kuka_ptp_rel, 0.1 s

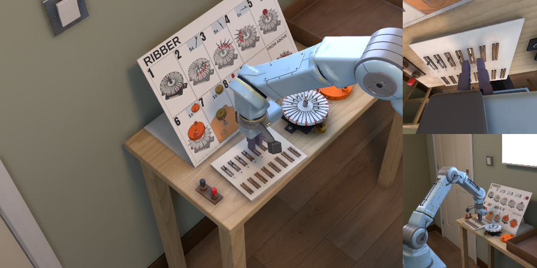R joints -21 43 -6 88 -10 57 1, 607 171 804, 0 0 -100, -6 -100 0, 12. Torso joints 397. Camera 4 796 1887, 51 -40 -77, -69 -72 -8

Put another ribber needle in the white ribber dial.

PTP_REL {A1 0.04, A2 0.14, A3 0.01, A4 0.12, A5 0.11, A6 -0.31, A7 0.04}
